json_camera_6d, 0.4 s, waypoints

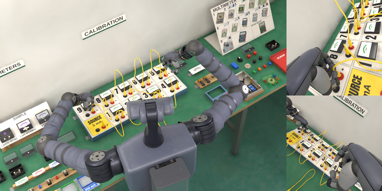R 127 -120 2051, -9 73 68, -68 -54 49, 14, tips 17 27 106, 18 67 108, 6 43 74, -10 40 66, -21 39 60. L -279 63 2303, 29 64 71, -23 77 -60, 0, tips 18 -37 107, 19 -52 108, 7 -44 66, -10 -40 59, -21 -40 53. Base. Camera 1894, -6 -63 -78
{"right": {"position": [0.127, -0.120, 2.051], "rotation": [-0.723, 0.416, -0.552, -0.685, -0.540, 0.490], "gripper": 0.014, "thumb": [0.017, 0.027, 0.106], "index": [0.018, 0.067, 0.108], "middle": [0.006, 0.043, 0.074], "ring": [-0.010, 0.040, 0.066], "little": [-0.021, 0.039, 0.060]}, "left": {"position": [-0.279, 0.063, 2.303], "rotation": [0.929, -0.007, -0.370, -0.232, 0.768, -0.597], "gripper": 0.000, "thumb": [0.018, -0.037, 0.107], "index": [0.019, -0.052, 0.108], "middle": [0.007, -0.044, 0.066], "ring": [-0.010, -0.040, 0.059], "little": [-0.021, -0.040, 0.053]}, "base": [0.000, 0.000, 0.000]}

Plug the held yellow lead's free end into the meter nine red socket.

{"right": {"position": [0.126, -0.120, 2.051], "rotation": [-0.717, 0.413, -0.561, -0.690, -0.532, 0.490], "gripper": 0.013, "thumb": [0.017, 0.027, 0.106], "index": [0.017, 0.067, 0.107], "middle": [0.006, 0.044, 0.074], "ring": [-0.010, 0.040, 0.066], "little": [-0.022, 0.040, 0.059]}, "left": {"position": [-0.277, 0.073, 2.314], "rotation": [0.929, -0.007, -0.370, -0.232, 0.767, -0.599], "gripper": 0.000, "thumb": [0.019, -0.046, 0.102], "index": [0.021, -0.044, 0.103], "middle": [0.007, -0.045, 0.063], "ring": [-0.010, -0.041, 0.057], "little": [-0.021, -0.041, 0.051]}, "base": [0.000, 0.000, 0.000]}
